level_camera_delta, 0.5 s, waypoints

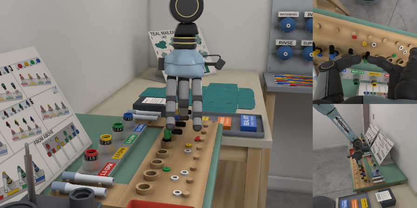R 68 292 903, -1 100 -5, -6 -5 -100, 14, tips 0 -21 157, 30 122 159, 0 16 159, -30 123 158. Camera 375, 0 28 96, 100 0 0

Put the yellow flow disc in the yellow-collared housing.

R515533495500519500503t500500501i500503498m500504501r500502499
